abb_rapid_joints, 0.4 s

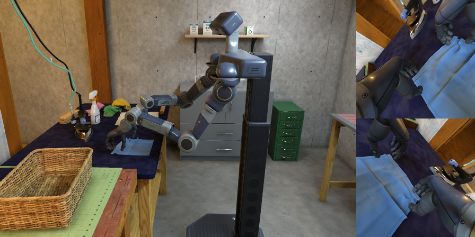R joints 31 51 -73 80 33 -60 25, 595 -91 886, 3 1 -100, 95 32 3, 33, tips 15 23 124, 21 71 126, 4 72 126, -12 72 122, -28 74 109. L joints -8 36 -4 72 9 -69 -9, 621 71 888, 3 -1 -100, -93 37 -3, 40, tips 14 -19 123, 21 -74 126, 3 -74 125, -12 -75 122, -28 -76 109. Torso joints 619. Base. Camera 241 1424 1511, 4 -95 -32, -100 -4 0
T_ROB_R: MoveAbsJ [31.4,51.0,-73.3,79.8,33.0,-60.2,24.8], vmax, fine, tool0;
T_ROB_R: g_MoveTo 33.4;
T_ROB_R: Set_thumb [14.9,22.7,124.5];
T_ROB_R: Set_index [20.9,70.7,125.7];
T_ROB_R: Set_middle [3.8,71.5,125.5];
T_ROB_R: Set_ring [-12.4,71.9,121.9];
T_ROB_R: Set_little [-28.0,73.7,109.3];
T_ROB_L: MoveAbsJ [-7.9,35.7,-4.5,71.7,8.9,-68.7,-9.5], vmax, fine, tool0;
T_ROB_L: g_MoveTo 40.0;
T_ROB_L: Set_thumb [14.3,-19.0,123.4];
T_ROB_L: Set_index [21.4,-74.2,125.8];
T_ROB_L: Set_middle [3.5,-73.8,125.1];
T_ROB_L: Set_ring [-12.5,-74.5,121.9];
T_ROB_L: Set_little [-28.1,-76.3,109.3];
Set_torso [618.7];
Set_base [0.0,0.0,0.0];

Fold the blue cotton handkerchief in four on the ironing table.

T_ROB_R: MoveAbsJ [31.3,49.8,-73.6,78.6,32.1,-58.7,24.5], vmax, fine, tool0;
T_ROB_R: g_MoveTo 33.6;
T_ROB_R: Set_thumb [15.0,22.5,124.5];
T_ROB_R: Set_index [21.0,70.8,125.7];
T_ROB_R: Set_middle [3.8,71.7,125.5];
T_ROB_R: Set_ring [-12.3,72.0,121.9];
T_ROB_R: Set_little [-27.9,74.0,109.3];
T_ROB_L: MoveAbsJ [-7.9,34.9,-4.5,70.5,8.9,-66.7,-9.6], vmax, fine, tool0;
T_ROB_L: g_MoveTo 40.2;
T_ROB_L: Set_thumb [15.2,-19.4,124.3];
T_ROB_L: Set_index [21.5,-74.7,125.9];
T_ROB_L: Set_middle [3.4,-74.1,125.0];
T_ROB_L: Set_ring [-12.5,-74.4,121.8];
T_ROB_L: Set_little [-28.0,-76.6,109.3];
Set_base [0.0,-0.1,0.0];
